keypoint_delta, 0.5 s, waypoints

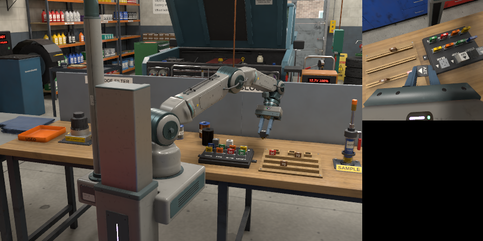R 366 505 1633, -30 80 -52, -86 0 50, 27. Base. Camera 615, 0 27 96, 100 0 0

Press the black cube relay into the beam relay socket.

R425500508579500512621500456 B500500500
